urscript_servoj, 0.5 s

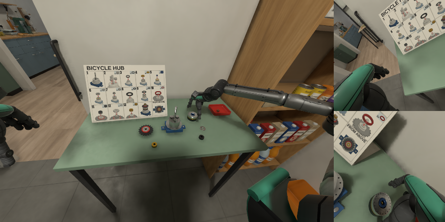R joints 121 80 -124 101 72 -46 34, 544 -417 56, 0 -1 -100, 100 -8 0, 96, tips 15 -12 123, 23 101 126, 6 105 126, -10 41 66, -21 39 60. L joints 59 58 -30 132 59 -101 51, 451 213 195, 0 0 -100, -100 0 0, 96, tips 15 12 123, 21 -106 124, 4 -106 125, -13 -107 122, -28 -104 102. Torso joints 232. Base. Camera 144 -37 446, 71 -36 -61, -41 -91 6
servoj([2.1172, 1.3937, -2.1609, 1.7635, 1.2484, -0.8027, 0.5928]) # right
rq_move(0) # right
set_thumb([0.015, -0.012, 0.123]) # right
set_index([0.023, 0.101, 0.126]) # right
set_middle([0.006, 0.105, 0.126]) # right
set_ring([-0.010, 0.041, 0.066]) # right
set_little([-0.021, 0.039, 0.060]) # right
servoj([1.0341, 1.0179, -0.5179, 2.2964, 1.0231, -1.7683, 0.8818]) # left
rq_move(0) # left
set_thumb([0.015, 0.012, 0.123]) # left
set_index([0.021, -0.106, 0.124]) # left
set_middle([0.004, -0.106, 0.125]) # left
set_ring([-0.013, -0.107, 0.122]) # left
set_little([-0.028, -0.104, 0.102]) # left
set_torso([0.232])
set_base([0.000, 0.000, 0.0000])

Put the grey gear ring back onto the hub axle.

servoj([2.0331, 1.3654, -2.1809, 1.7403, 1.1862, -0.7108, 0.6566]) # right
rq_move(63) # right
set_thumb([0.015, 0.004, 0.124]) # right
set_index([0.024, 0.091, 0.125]) # right
set_middle([0.006, 0.090, 0.125]) # right
set_base([0.000, 0.000, 0.0001])
